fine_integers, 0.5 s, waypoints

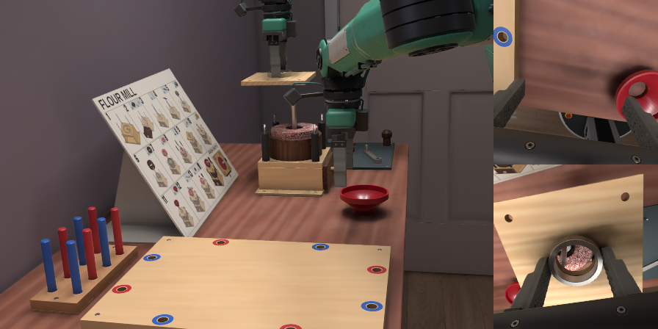R 610 -93 1071, 0 0 -100, -2 -100 0, 57. L 428 249 925, 0 0 -100, -1 -100 0, 110. Base. Camera 317 1379 1253, 24 -93 -26, -97 -24 -6
61040,-9277,107116,31379,-373,66,5717,42828,24862,92534,31412,-171,-66,11000,0,0,0

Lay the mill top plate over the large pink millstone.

57487,-6281,103400,31397,-182,-69,4716,42816,24925,92509,31414,-172,-62,11000,6,2,2
